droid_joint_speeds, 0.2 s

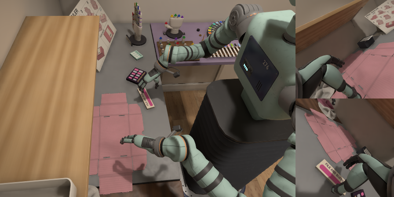R joints 8 31 -17 125 49 -95 48, 406 -203 74, 0 0 -100, 97 26 0, 60, tips 13 3 105, 17 75 105, 4 75 105. L joints 28 42 -36 115 36 -60 64, 497 111 126, 25 -31 -92, -91 24 -33, 81, tips 13 10 103, 18 -89 104, 3 -90 105. Torso joints 280. Base. Camera 533 469 837, -11 -62 -77, -99 12 5

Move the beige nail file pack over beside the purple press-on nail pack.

[0.00, -0.01, -0.03, -0.09, -0.07, 0.11, -0.06, 0.26, 0.000, 0.000, 0.000, 0.000, 0.000, 0.000, 0.000, 0.000, 0.000, 0.00, 0.00, 0.00, 0.00, 0.00, 0.00, 0.00, 0.00, 0.000, 0.000, 0.000, 0.000, 0.000, 0.000, 0.000, 0.000, 0.000, 0.000, 0.000, 0.000, 0.00]
